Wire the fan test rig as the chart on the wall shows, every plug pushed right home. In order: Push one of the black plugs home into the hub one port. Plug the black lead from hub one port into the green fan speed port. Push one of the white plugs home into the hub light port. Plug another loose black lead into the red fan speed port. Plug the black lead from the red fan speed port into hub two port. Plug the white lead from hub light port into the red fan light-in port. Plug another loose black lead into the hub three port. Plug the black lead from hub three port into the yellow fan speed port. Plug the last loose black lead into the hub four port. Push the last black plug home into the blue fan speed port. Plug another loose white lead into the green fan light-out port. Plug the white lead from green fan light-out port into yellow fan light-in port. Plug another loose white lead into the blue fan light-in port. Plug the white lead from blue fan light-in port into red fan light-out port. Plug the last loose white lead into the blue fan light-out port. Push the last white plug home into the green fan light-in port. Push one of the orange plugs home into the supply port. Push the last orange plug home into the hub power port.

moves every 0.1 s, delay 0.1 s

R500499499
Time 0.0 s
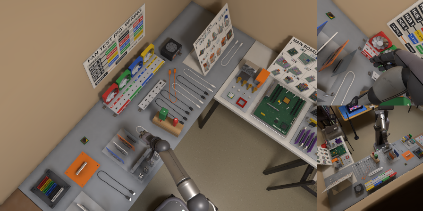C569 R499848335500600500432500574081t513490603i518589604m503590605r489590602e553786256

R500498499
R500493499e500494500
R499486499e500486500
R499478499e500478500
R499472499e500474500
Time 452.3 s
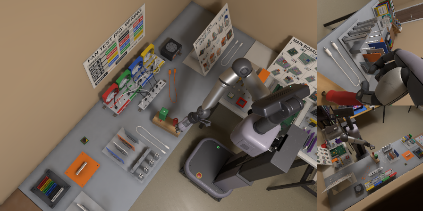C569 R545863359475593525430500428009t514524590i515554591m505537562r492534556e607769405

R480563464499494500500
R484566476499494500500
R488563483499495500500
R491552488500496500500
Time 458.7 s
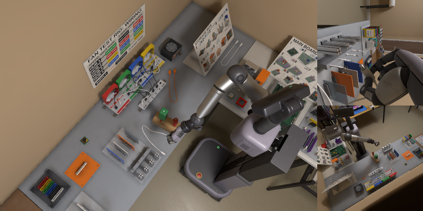C569 R530848344442579521458493410000t514533588i515550590m505538552r492536547e602770399

R502411501499489519500e542474521
R502412501497489519500
R501412501494490519500t507526480i508471472r500501500
R501412502492490518500
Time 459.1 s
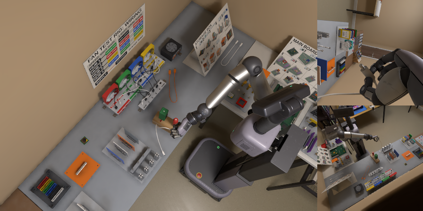C569 R530818344424564512472485405000t514533588i515550590m505538552r492536547e617760404

R500411502491491518500
R500412502491492516500
R500411502490493515500
R501412503490493513500
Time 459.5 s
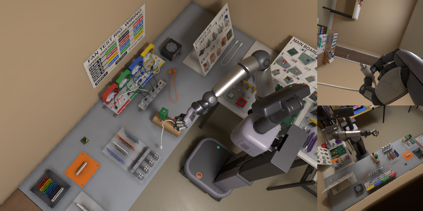C569 R529788344412548499486472405000t515533588i515550590m505538552r492537547e627758411

R503412506489494512500
R506417513489495510500
R511424522490495509500e519498507
R516434531491496507500e522499510
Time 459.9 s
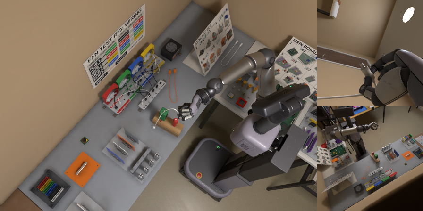C569 R530758347407535488497460408000t515533588i515550591m505538552r492537547e632757414

R519443537492496505500e524501512
R521450541492497504500e524502513
R523455545493497502500
R527463551494497501500
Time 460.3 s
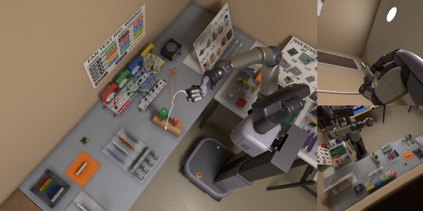C569 R537739359406528481504452413000t515533588i515550591m505538552r492537547e640757417

R532475559495496499500
R536490566496495497500
R537506570497494494500
R538520569498493492500
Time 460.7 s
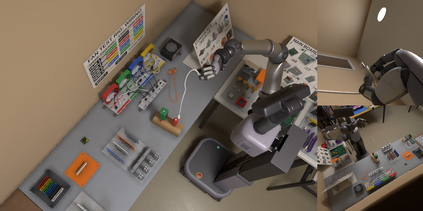C569 R549731378407527475507447416000t515533588i515550591m505538552r492537547e651760423

R537529566500493491500
R537534563502493489500
R537539560505494487500
R537543556507495485500
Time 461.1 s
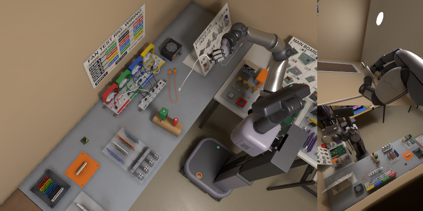C569 R563741401413536468508445417000t515533588i515550591m505538552r492537547e661769431

R536548551509496483500t505526481i508471471
R531547544509497484500
R525542534507496486500
R520537526506497487500
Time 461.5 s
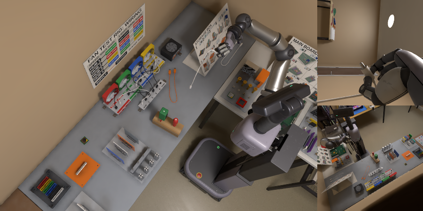C569 R574755416421552467503451413000t515533589i515550591m505538552r492537547e669776434

R517534522506498488500
R516531520507500488500
R516529518508501488500
R513522513507502490500
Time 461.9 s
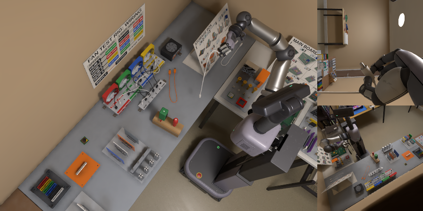C569 R582769425431566470498457410000t515533589i515550591m505538552r492537547e672780436

R507513507
R502505502502501497500
R500501499
hold
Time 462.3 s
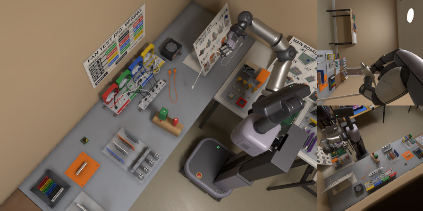C569 R585774428436572474493461408000t515533589i515550591m505538552r492537547e673781436

hold
hold
Ri509471470
R499500498
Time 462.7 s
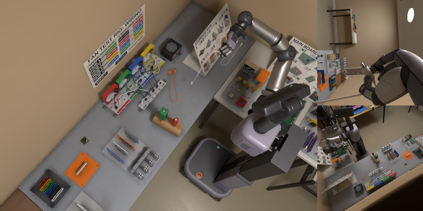C569 R585774428436573474493461408000t515533589i515550591m505538552r492537547e673781436

R499500497
hold
hold
hold
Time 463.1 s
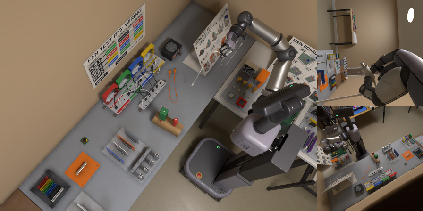C569 R585774428436573474493461408000t515533589i515550591m505538552r492537547e673781436

hold
hold
hold
hold
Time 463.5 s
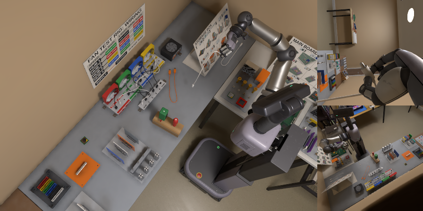C569 R585774428436573474493461408000t515533589i515550591m505538552r492537547e673781436

hold
hold
hold
hold
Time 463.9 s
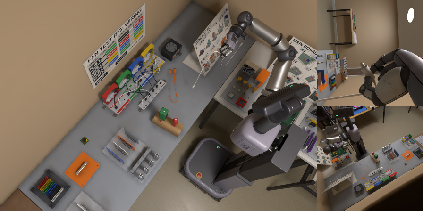C569 R585774428436572474493461408000t515533589i515550591m505538552r492537547e673781436

hold
hold
hold
hold
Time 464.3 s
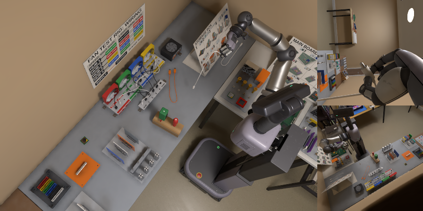C569 R585774428436572474493461408000t515533589i515550591m505538552r492537547e673781436

hold
hold
Rt505525482i509471469
hold
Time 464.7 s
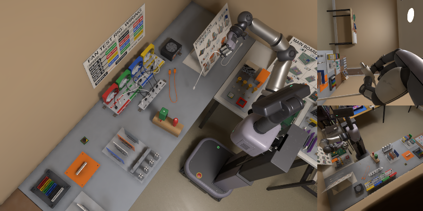C569 R585774428436573474493461408000t515533589i515550591m505538552r492537547e673781436

hold
hold
hold
hold
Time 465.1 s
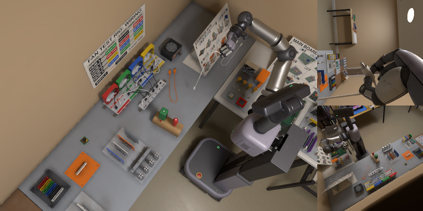C569 R585774428436572474493461408000t515534589i515551590m505538552r492537547e673781436

hold
hold
hold
hold
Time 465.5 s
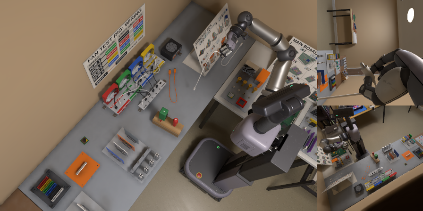C569 R585774428436573474493461408000t515534589i515551590m505538552r492537547e673781436

hold
hold
hold
hold
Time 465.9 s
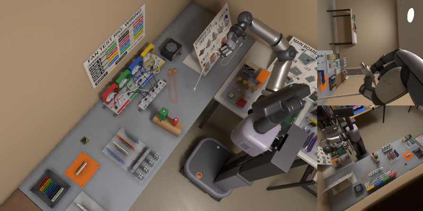C569 R585774428436573474493461408000t515534589i515551590m505538552r492537547e673781436

hold
hold
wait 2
R503509502502501496500e500507504
R506519505505502492500e503512505
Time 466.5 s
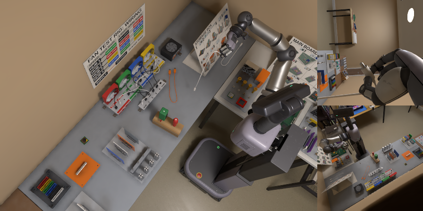C569 R585774428436573474493461408000t515534589i515551590m505538552r492537547e673781436

R509533509507503487500
R510541510508504484500
R508542508507504484500
R506539504507503485500
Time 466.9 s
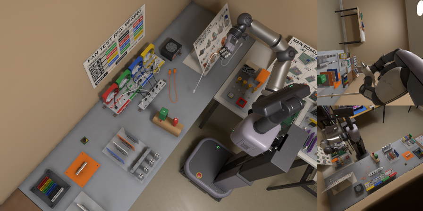C569 R588783431445581480486468406000t515534589i515551590m505538552r492537547e675784437

R503532501505502488500
R500527499504502491500
R498523499503502493500
R498522498503501493500
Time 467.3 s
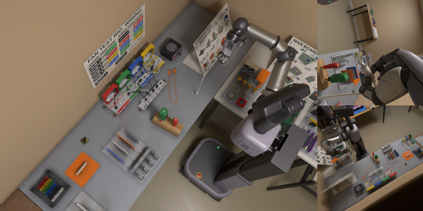C569 R590796432457590487479476405000t515534589i515551590m505538552r492537547e676786438

R497521497503501493500
R496521497504501493500
R494521497504501494500
R493522497504501495500
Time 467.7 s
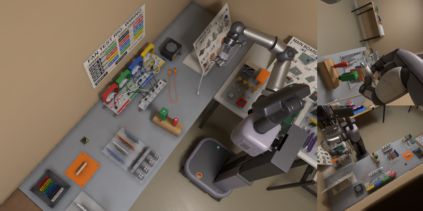C569 R589803432465593490476481405000t515534589i515551590m505538552r492537547e675786438

R491525497504502494500
R487530498505503494500t505524483i509471468
R477538500508504493500
R467544503511505494500
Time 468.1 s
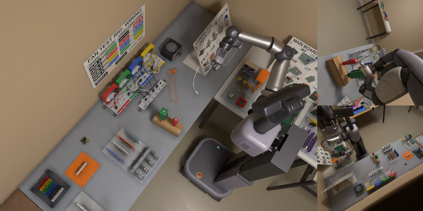C569 R587810432470595494473486405000t515534589i515551590m505538552r492537547e673785438

R458547507513507496500
R453545511515508500500
R451544512515509504500
R451544510515509507500
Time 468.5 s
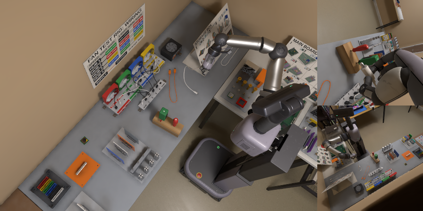C569 R575827435477597510466501406000t515534588i515551590m505538552r492537547e662781439

R453547505514508508500
R457551499512507509500
R463555491509506508500
R470558485505506507500
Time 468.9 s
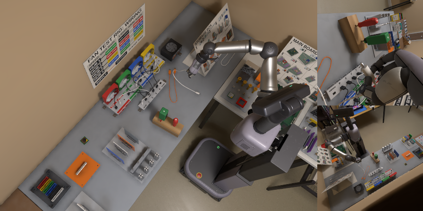C569 R559843439473592527456514411000t515534588i515551590m505538552r492537547e649780439

R480559479500505505500
R489560475496504502500
R499559472493502499500
R507558470491501497500
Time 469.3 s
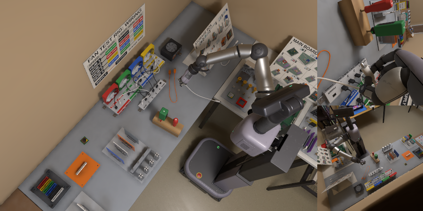C569 R551863433469590531451513414000t515534588i515551590m505538552r492537547e639785440

R515556468490500496500
R521554466490500494500
R524553466491500494500
R526552467492499494500
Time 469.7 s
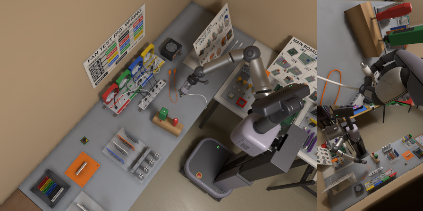C569 R554882423473594522450506413000t515534588i515551590m505538552r492537547e634795442

R524553471494499495500
R521552476495499496500
R515548482
R511541488498500498500
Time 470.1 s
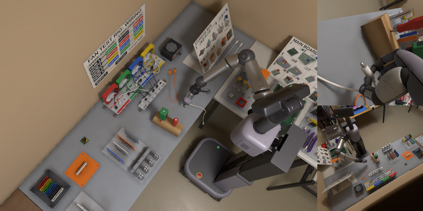C569 R562900413479597513451502413000t515534588i515551590m505538552r492537547e631806443

R507530492
R504520495
R502511497
hold
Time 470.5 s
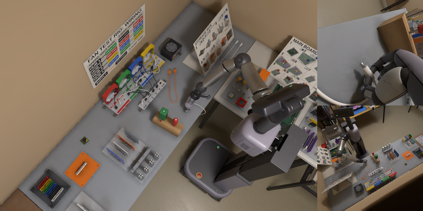C569 R565912410481597511451501413000t515534588i515551590m505538552r492537547e630814443

hold
hold
Rt505524484
hold
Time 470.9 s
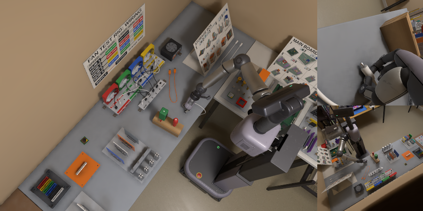C569 R565913409481597511451501413000t515534588i515551590m505538552r492537547e630816443

hold
Rt503515492i506478483
R499498499t501503499i501495498
Rt500499500i500501500
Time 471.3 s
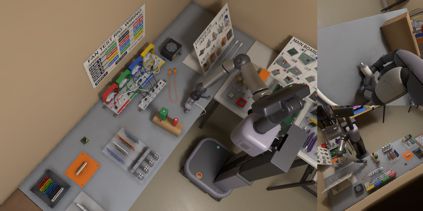C569 R565913409481597512451501413000t515533589i515550590m505538552r492537547e630816443

Rt500499499i500503500
Rt500499499i500503500
hold
hold
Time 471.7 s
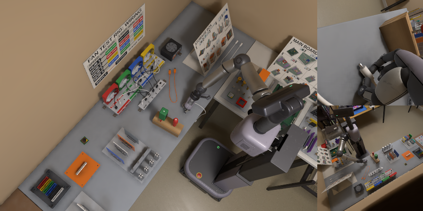C569 R565913409481597512451501413003t515530589i515553591m505538552r492537547e630815443

hold
Rt500498500i500499500m500500502r500499502
Rt500496501m500499505r500499504
Ri500500501m500499506r500499504
